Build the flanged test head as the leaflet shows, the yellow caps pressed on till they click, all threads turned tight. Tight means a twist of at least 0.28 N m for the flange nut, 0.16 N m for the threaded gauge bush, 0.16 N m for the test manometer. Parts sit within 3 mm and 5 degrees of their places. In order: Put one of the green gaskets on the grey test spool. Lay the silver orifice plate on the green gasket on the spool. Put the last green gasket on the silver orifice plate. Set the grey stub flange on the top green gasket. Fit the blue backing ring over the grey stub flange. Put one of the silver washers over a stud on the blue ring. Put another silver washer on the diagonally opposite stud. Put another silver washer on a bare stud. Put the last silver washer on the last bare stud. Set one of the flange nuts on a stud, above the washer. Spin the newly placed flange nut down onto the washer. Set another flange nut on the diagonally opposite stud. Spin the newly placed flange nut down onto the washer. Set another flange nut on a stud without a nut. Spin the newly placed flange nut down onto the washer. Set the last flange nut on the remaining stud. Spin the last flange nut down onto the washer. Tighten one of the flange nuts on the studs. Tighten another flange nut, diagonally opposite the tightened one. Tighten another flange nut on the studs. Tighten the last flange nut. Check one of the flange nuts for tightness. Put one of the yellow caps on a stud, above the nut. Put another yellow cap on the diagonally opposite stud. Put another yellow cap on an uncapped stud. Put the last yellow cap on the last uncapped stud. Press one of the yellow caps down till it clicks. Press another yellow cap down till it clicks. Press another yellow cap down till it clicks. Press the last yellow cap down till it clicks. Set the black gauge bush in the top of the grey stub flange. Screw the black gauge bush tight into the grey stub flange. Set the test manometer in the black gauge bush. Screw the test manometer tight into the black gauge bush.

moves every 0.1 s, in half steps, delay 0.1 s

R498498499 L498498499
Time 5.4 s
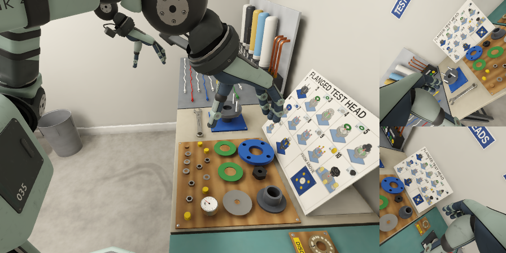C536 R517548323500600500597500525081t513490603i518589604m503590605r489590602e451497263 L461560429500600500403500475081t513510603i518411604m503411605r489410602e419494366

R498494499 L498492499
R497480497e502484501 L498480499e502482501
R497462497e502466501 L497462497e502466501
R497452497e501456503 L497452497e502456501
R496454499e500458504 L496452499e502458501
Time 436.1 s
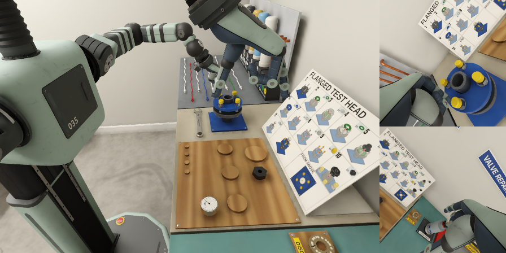C536 R519536321499600500599501488061t513489603i513589604m505537562r491534556e443487282 L525605464500600500400500498000t517463568i514460605m505463563r492466555e437547485

L499498439
L499498426
L498498435
L498498452
L497498475
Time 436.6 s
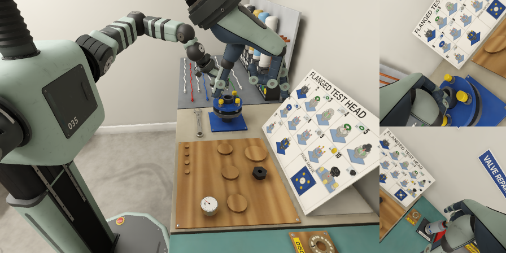C536 R519536320499600500599501488061t513489603i513589604m505537562r491534556e443487282 L525605449500600500400500498000t517463568i514460605m505463563r492466555e444535482

hold
hold
hold
L498504499
L498510499
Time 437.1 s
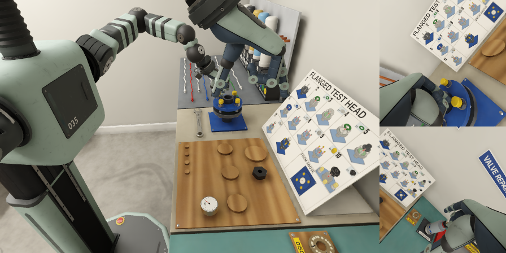C536 R519536321499600500599501488061t513489603i513589604m505537562r491534556e443487282 L525605447500600500400500498000t517463568i514460605m505463563r492466555e445535481

L496514499
L496512499
L496510500
L495508502
L493512501
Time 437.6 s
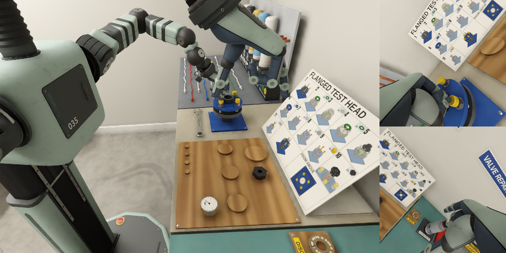C536 R519536321499600500599501488061t513489603i513589604m505537562r491534556e443487282 L525608447501600500400501499000t517463568i515461604m505463563r492466555e445536481

L492514503i500499500
L492516503
Li500498501
Li500499500
Li499496501
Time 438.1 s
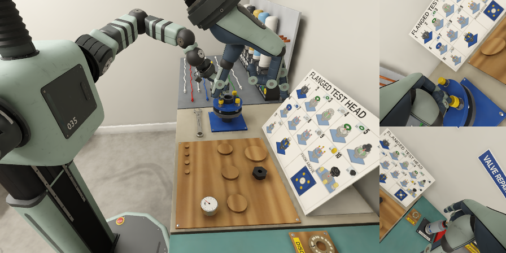C536 R519536320499600500599501488061t513489603i513589604m505537562r491534556e443487282 L526608447502600500400502498000t517463568i515462604m505463563r492466555e445536482

Li499497501
L490516503i499498501
L490520504
L490524504i499496501
L487526506i499495502
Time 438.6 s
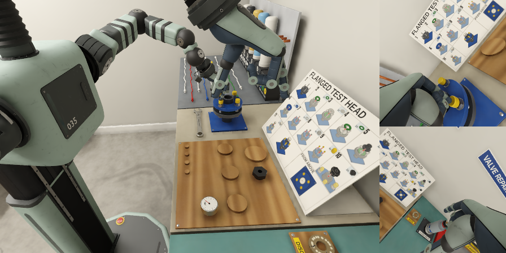C536 R519536320500600500599501488061t513489603i513589604m505537562r491534556e443487282 L526608447502600500400502499000t517463568i515462604m505463563r492466555e445536482

hold
Li499497501
hold
Li499497501
hold
L487530506
L484534507i499496501
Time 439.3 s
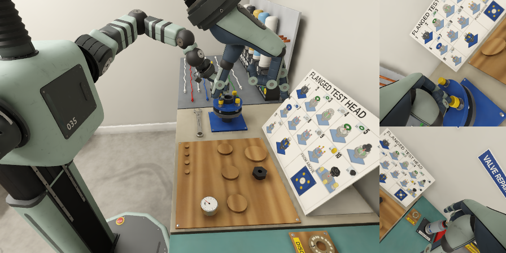C536 R519536320500600500599501488061t513489603i513589604m505537562r491534556e443487282 L526608447503600500400503498000t517463568i515462604m505463563r492466555e444537482

Li499495502
L484534507
hold
hold
L487526506i499494502e504508500
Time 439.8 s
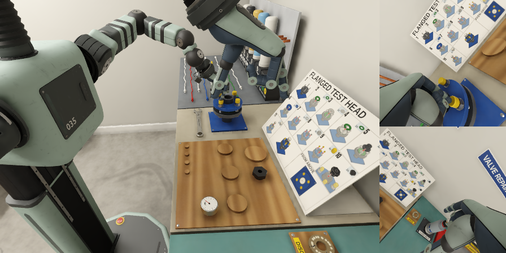C536 R519536320500600500599500488061t513489603i513589604m505537562r491534556e443487282 L526608447503600500400503498000t517463568i515462604m505463563r492466555e444537482

L490516503
L493506501i499494502
L496494499i499493502
L498484499
L498476499i499496501
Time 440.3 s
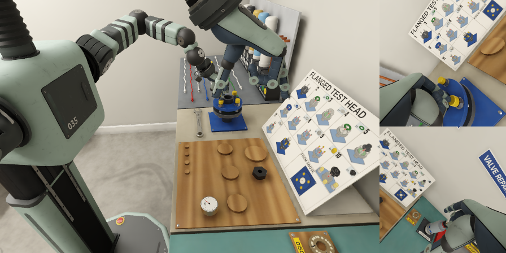C536 R520536321499600500599501488061t513489603i513589604m505537562r491534556e443487282 L525607448500600500400500498000t517463568i514456606m505463563r492466555e445536482

L496482499i500502499
Li501504499
hold
hold
hold
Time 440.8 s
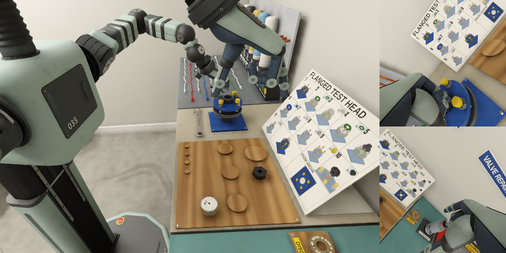C536 R519536321499600500599501488061t513489603i513589604m505537562r491534556e443487282 L525605447500600500400500498000t517463568i515460605m505463563r492466555e445536482

L496498499
Lt500500502i499497501
Lt500502515i499485504m500500510
Lt498516532i501468503m499490527
Lt496536535i503461501m499465540
Lt496544522i505467498m500453533
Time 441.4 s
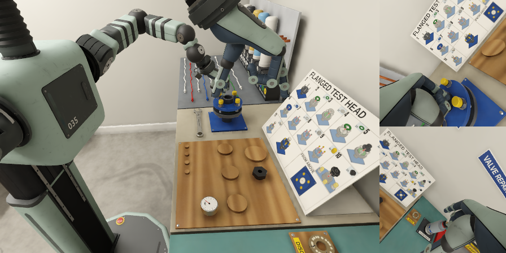C536 R519536321499600500599501488061t513489603i513589604m505537562r491534556e443487282 L525605447500600500400500498004t516468589i514442608m504461580r492466555e445536482

Li505478497m501457517
Lt499519498i503487496m501476502
Lm501488499
hold
hold
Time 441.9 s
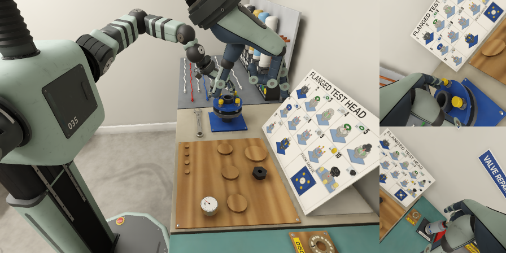C536 R519536321499600500599501488061t513489603i513589604m505537562r491534556e443487282 L525605447500600500400500498081t513509603i519412604m505412605r492466555e445536482

Li500499500
L500492494500498500500t500493501i500508501m500504500
L503480482500494500500t500491501i500510501m500508500
L509476461500490500500i500509501m500511500
L516484433500486500500t500494500i500507500m500511500
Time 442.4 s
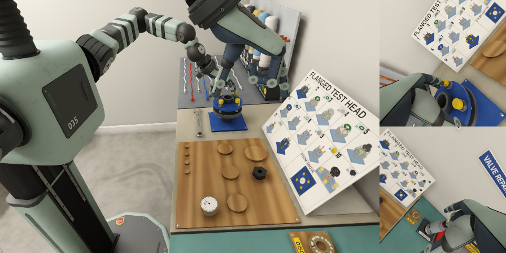C536 R519536321499600500599501488061t513489603i513589604m505537562r491534556e443487282 L526603445500600500400500495073t513503604i520419605m505415605r492466555e449531479

L523498410500484500500t500494500i500505500m500506500
L527512401500482500500t500498500i500502500m500501500
L527520399500482500500t500493500i500504500m500503500r500500499
L527524399500482500500t500498500i500501500m500502500r500499500
L527526399498482499500r500500501
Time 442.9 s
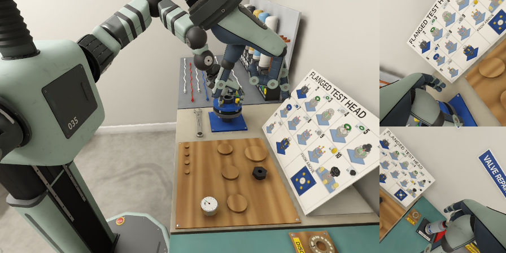C536 R520536321499600500599501488061t513489603i513589604m505537562r491534556e443487282 L534605421500600501402500480059t513496604i519425605m505424605r492466555e474517454

L527528401498480499500r500500501e574514385
L526530403500480500500
L528534403500482500500
L528536403500482500500
L527538405500482500500
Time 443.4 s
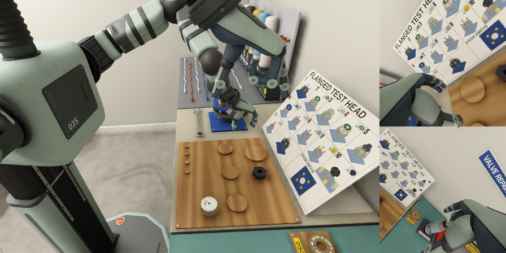C536 R519536321499600500599501488061t513489603i513589604m505537562r491534556e443487282 L542613395500600500407500463058t513496604i519426605m505425605r492466556e490523423

L525536406499482497500
L522538412499482497500
L519536426500484500500
L514528448500490500500
L509518471501494498500
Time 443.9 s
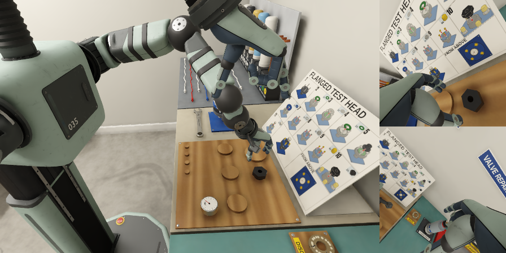C536 R519536320499600500599501488061t513489603i513589604m505537562r491534556e443487282 L549624372499600500414499449058t513496604i519426605m505425605r492466556e492536397

L502508490
hold
L499498504498500499500
hold
hold
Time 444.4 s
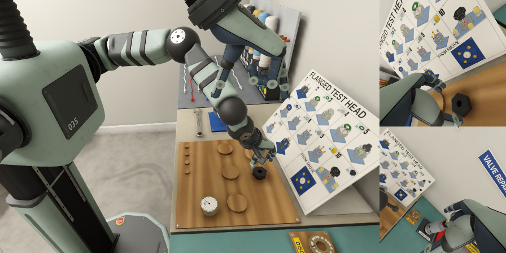C536 R519536320499600500599501488061t513489603i513589604m505537562r491534556e443487282 L549626370500600500415500447058t513496604i519426605m505425605r492466556e492538395

hold
hold
L498498506
hold
L499500504
L499500502
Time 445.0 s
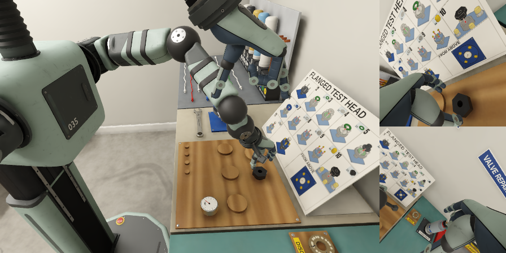C536 R519536320499600500599501488061t513489603i513589604m505537562r491534556e443487282 L550625371500600500415500447058t513496604i519426605m505425605r492466556e492538395

hold
L497500501
L498514499
L496530499500498500500
L496538499
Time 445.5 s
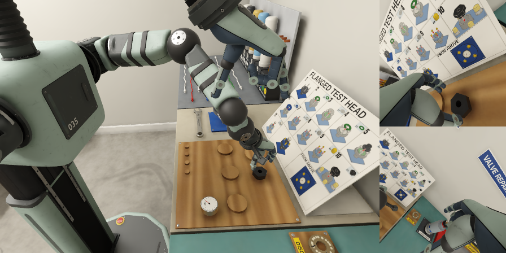C536 R519536320499600500599501488061t513489603i513589604m505537562r491534556e443487282 L550629370500600500415500447058t513496604i519426605m505425605r492466556e492540394

L499538497500498500500
L499532497
L497526501
L497514503
hold
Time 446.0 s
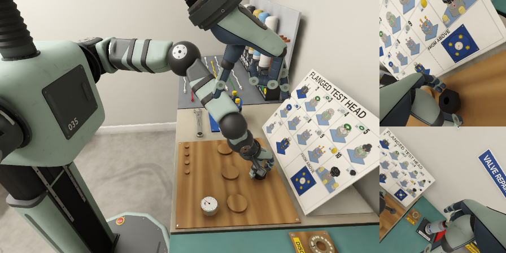C536 R519536320499600500599501488061t513489603i513589604m505537562r491534556e443487282 L550637370500600500416500446058t513496604i519426605m505425605r492466556e492547392

hold
Lt500496500i500504500m500503500
Lt500494500i500506500m500505500
Li500506500m500505500
Lt500495500i500506500m500505500
Lt499495500i500505500m500505500
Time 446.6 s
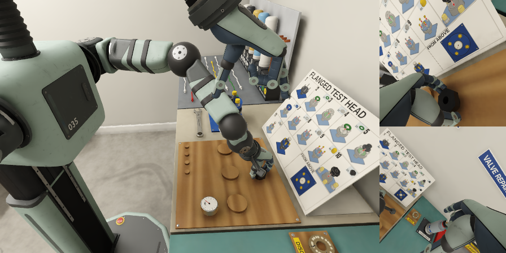C536 R519536320499600500599501488061t513489603i513589604m505537562r491534556e443487282 L550637370500600500416500446047t513490604i519432605m505430605r492466556e492547392

Li500505500m500505500
Lt500496500i500504500m500505500
Lt500501500i500499500m500505500
Lm500505500
Lt501492499i500503500m500503499r500500499
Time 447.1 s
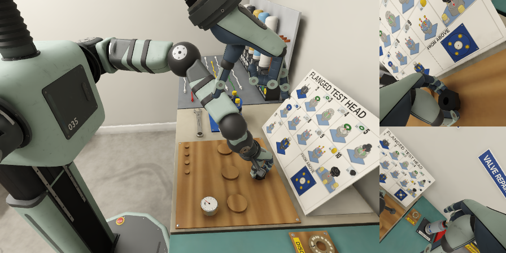C536 R519536320499600500599501488061t513489603i513589604m505537562r491534556e443487282 L550637370500600500416500446041t512489604i520434605m505436605r492466556e492547392

Lt501480497i500509499m500506498r500500497
Lt502471493i499513498m500510497
Lt502474494m500511497
Lt502474493i499514497m499513496r500500498
Lr500500498
Lr500500498
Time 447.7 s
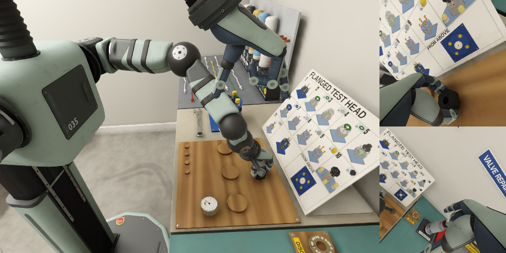C536 R519536320499600500599501488061t513489603i513589604m505537562r491534556e443487282 L550637370500600500416500446037t513485604i520436605m505436605r492466552e492547392

Lr500500498
hold
L497492501m500513496r500500498
L499482504500498500500
L497468507500496500500
L493456523500490500500r500499498
L490446552500480500500
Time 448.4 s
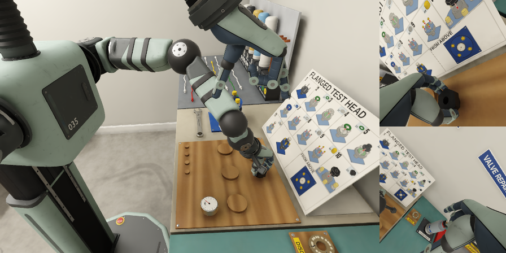C536 R519536320499600500599501488061t513489603i513589604m505537562r491534556e443487282 L550632371500600500417500445037t513485604i520436605m505436605r492466549e492542394

L487444577500472500500
L483446590500470500500
L483450597500468500500r500499499e497446546
L483452597500466500500e492444536
L480452598502466501500e487442532
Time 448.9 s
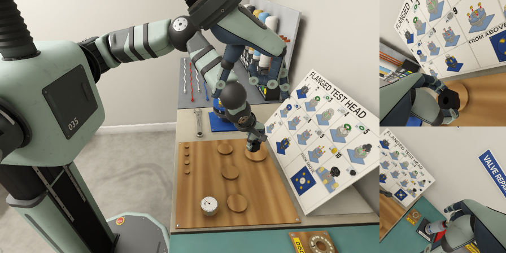C536 R519536321499600500599501488061t513489603i513589604m505537562r491534556e443487282 L546619392500600500434500425037t513485604i520436605m505436605r492465547e492528407

L481456596502468501500e486448531
L482458598500468500500e484452530
L481460600500466500500e484464539
L481462600500466500500e486470540
L481464600500468500500e486474535
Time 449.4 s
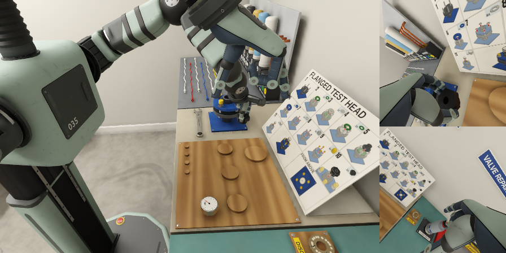C536 R519536320499600500599501488061t513489603i513589604m505537562r491534556e443487282 L541608418501600500460500408037t513485604i520436605m505436605r492464547e487515418

L481466600500468500500
L481470602502468501500
L481476600502468501500
L483488597500470500500
L484500582500474500500e499508523
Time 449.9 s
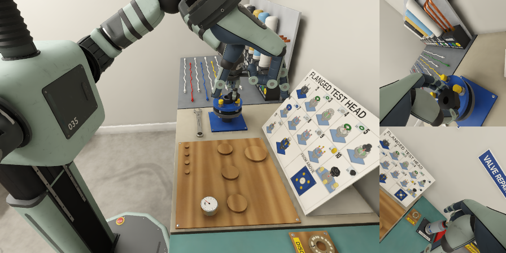C536 R519536321499600500599501488061t513489603i513589604m505537562r491534556e443487282 L537601445500600500489500401037t513485604i520436605m505436605r492464547e483512430

L489514554500480500500e507514503
L494516526500488500500
L496508509
hold
hold
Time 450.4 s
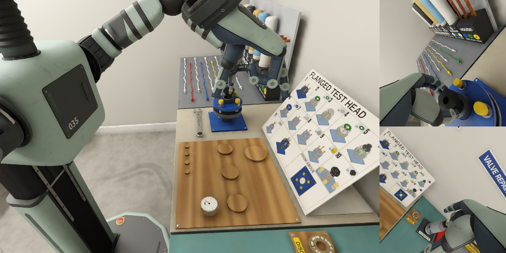C536 R519536321499600500599501488061t513489603i513589604m505537562r491534556e443487282 L535603456500600500502500400037t513485604i520436605m505436605r492464547e484514431

hold
hold
L497498497
L498498495
L498498495
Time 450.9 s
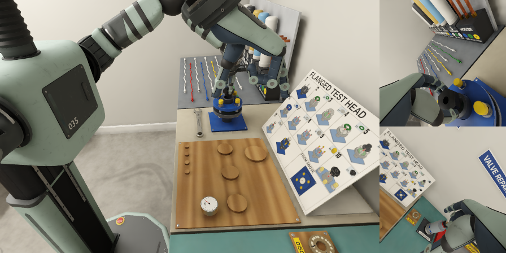C536 R519536321499600500599501488061t513489603i513589604m505537562r491534556e443487282 L535603455500600500502500400037t513485604i520436605m505436605r492464547e484514431

hold
L496498499
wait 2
L496502500500498496500
L495506502499498493500
L495506502497500492500
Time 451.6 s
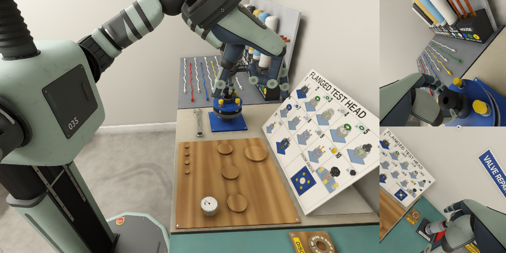C536 R519536321499600500599501488061t513489603i513589604m505537562r491534556e443487282 L535604455502600499502499400037t513485604i520436605m505436605r492464547e484514432

L494506500495500491500
L496506500
L498508499
L498508499
L498506499
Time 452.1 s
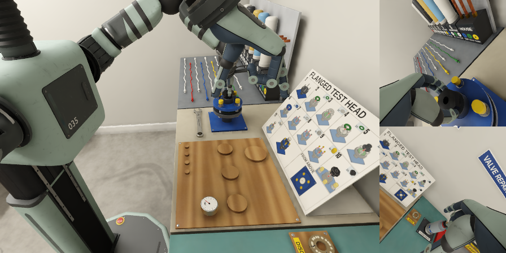C536 R519536321499600500599501488061t513489603i513589604m505537562r491534556e443487282 L534607455506600497502497400037t513485604i520436605m505436605r492464547e483514435

hold
L496500499
hold
hold
L497498497500516500500
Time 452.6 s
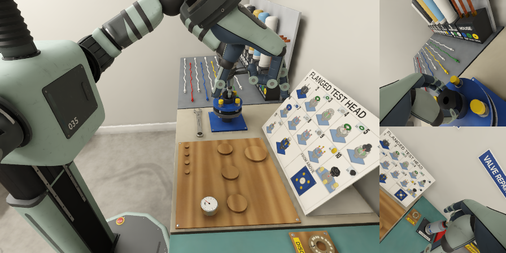C536 R519536321499600500599501488061t513489603i513589604m505537562r491534556e443487282 L534607456506600497502497400037t513486604i520436605m505436605r492464547e483515435

L497498497500532500500
L497498497498538499500
L497498497498538499500
L497498497498538499500
L497498497500536500500
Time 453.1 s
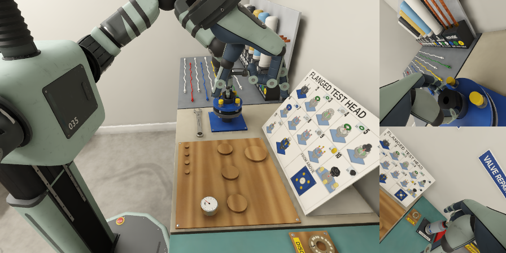C536 R519536321499600500599501488061t513489603i513589604m505537562r491534556e443487282 L534607456505600495471497404037t513485604i520436605m505436605r492464547e478510441

L497498497500524500500
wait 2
Lt500480495i498511498m500509498
Lt500493499i499504499m500503499
Lt500501500i500499500m500499500
hold
Lt500501500i501500500
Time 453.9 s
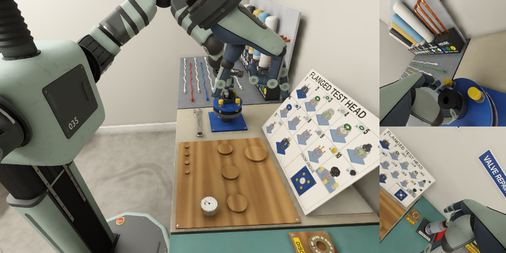C536 R519536321499600500599501488061t513489603i513589604m505537562r491534556e443487282 L534607455504600495461497408040t513487605i520434605m505434605r492464547e477509443

Lt500501500i500499500m500499500
Lt500503500i500498500m500498500
Lt500507500i500493500m500493500r500501502
Lt500508500i500491500m500490500r500501504
Li500494500m500493500r500501504
Lt500503500i500498500m500498500r500501505
Li500501500r500501505
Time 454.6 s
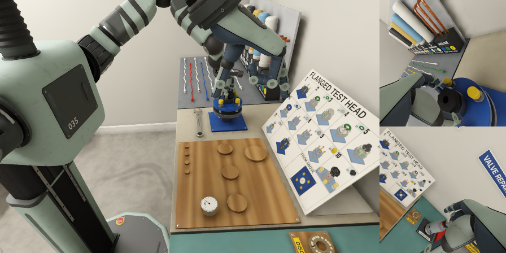C536 R519536321499600500599501488061t513489603i513589604m505537562r491534556e443487282 L534607455504600495461497408057t513495605i520425605m505425605r492465550e477509443

hold
L498498499504500501500r500500503
L498500499507500505500
L498500499507500505500
L498498499507496505500
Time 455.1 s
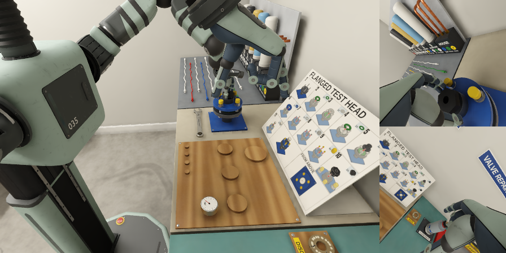C536 R519536321499600500599501488061t513489603i513589604m505537562r491534556e443487282 L534608455502600498461499408057t513496605i520426605m505426605r492466555e478510440

L498498499505476504500
L496498499501456503500
L498498499500446500500
L499498497500448500500
L499498497500466500500
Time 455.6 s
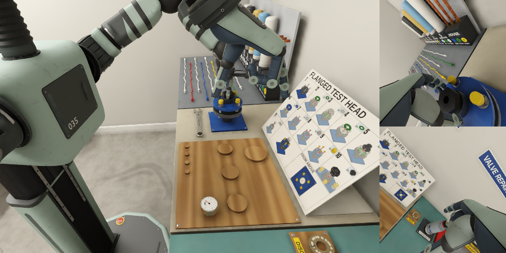C536 R519536321499600500599501488061t513489603i513589604m505537562r491534556e443487282 L534607456500600500492500400057t513496605i520426605m505426605r492466556e484515432

hold
L496498500
Lt499499500i500503500m500502500
Lt499495500i500506500m500505500
hold
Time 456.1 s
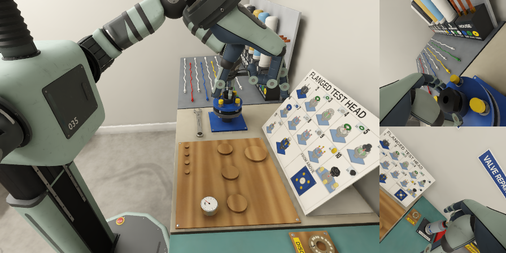C536 R519536321500600500599501488061t513489603i513589604m505537562r491534556e443487282 L534607455500600500502500400056t513495605i520428605m505427605r492466556e485516431

Lt500496500i500506500m500505500
Lt500496500i500505500m500505500
Lt500496500i500505500m500505500
Lt500496500i500505500m500505500
Lt500499500i499500500m500501500
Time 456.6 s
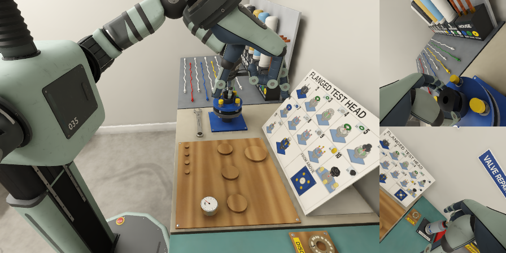C536 R519536321499600500599501488061t513489603i513589604m505537562r491534556e443487282 L534608456500600500502500400042t512490605i520436605m505434605r492466556e485516431

Lt501490499i499504500m500504499r500500499
Lt502480497i499508499m500508498r500500497
L498498499500506500500t502474494i499512498m500512497
L497498501500544500500i499512497
L497498501501584498500t502474494i498515497m500514497r500500498
L496498500501602498500r500500498
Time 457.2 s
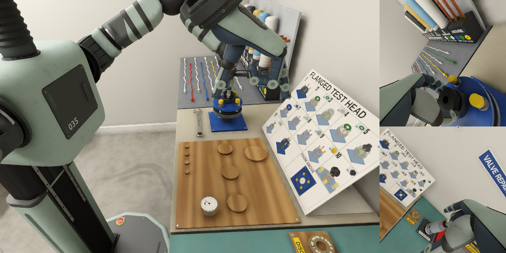C536 R519536320499600500599501488061t513489603i513589604m505537562r491534556e443487282 L534608456500600500471500404038t512487604i520437605m505435605r492466553e481511437

L496498500500604500500t503474493r500500498
L496500500500606500500m500513496r500500498
L494500500500606500500e426502600
L494498500500608500500t501474493r500500498
L496500500500608500500
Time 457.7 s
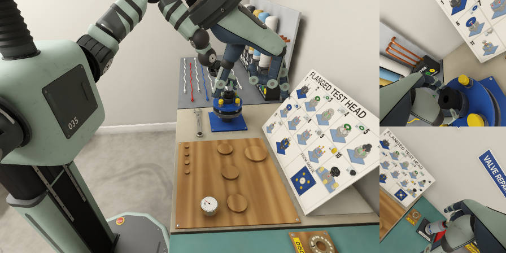C536 R519536321499600500599501488061t513489603i513589604m505537562r491534556e443487282 L534608456500600500405500470038t514486604i520436606m505435605r492466550e462508460

L496498499500608500500
L496498499500608500500t499475493i499516496r500499498
L496498499500608500500
L496498500500608500500
L496498500500608500500
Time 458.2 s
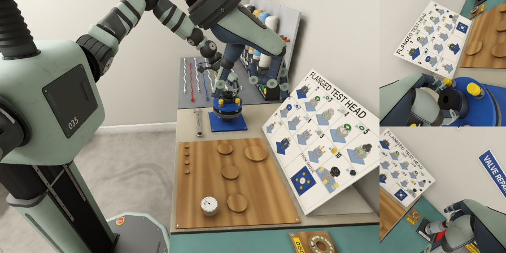C536 R519536321499600500599501488061t513489603i513589604m505537562r491534556e443487282 L534608456501600500422500563038t512486604i521437605m505435605r492465547e461516466

L496498500500608500500t502475494i498514497r500499500
L497498501502608501500
L497498503502600501500
L495498502501562503500
L495498502501522503500
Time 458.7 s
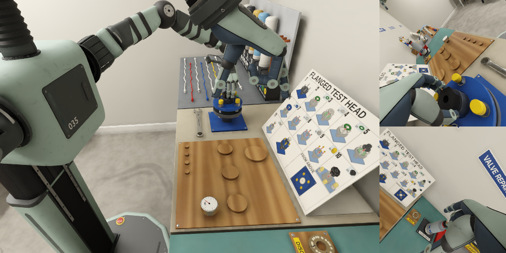C536 R520536320499600500599501488061t513489603i513589604m505537562r491534556e443487282 L534608456500600500497500600038t512486604i521436605m505435605r492464547e474531461

hold
hold
Lt502481496i498512498m500511497
Lt501494499i499504499m500504499
Lt501500500i500499500m500500501
Lt500501500m500499500
